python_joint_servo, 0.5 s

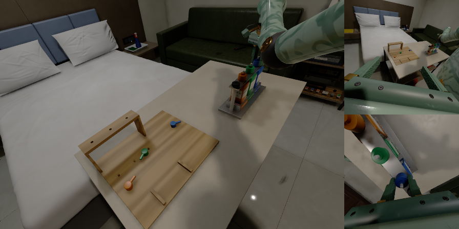R joints 7 49 118 63 24 -133 95, -78 -753 169, -1 0 -100, 30 -95 0, 32. L joints 38 51 -25 125 -93 69 -54, 395 108 425, 14 -93 -35, -99 -13 -6, 110. Torso joints 434. Base. Camera 350 -117 509, -1 -74 -67, -99 12 -12
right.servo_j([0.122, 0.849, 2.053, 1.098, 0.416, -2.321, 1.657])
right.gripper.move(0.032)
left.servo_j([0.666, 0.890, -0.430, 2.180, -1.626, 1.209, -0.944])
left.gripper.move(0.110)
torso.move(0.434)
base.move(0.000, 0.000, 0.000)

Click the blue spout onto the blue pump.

right.servo_j([0.122, 0.841, 2.047, 1.112, 0.423, -2.315, 1.642])
right.gripper.move(0.046)
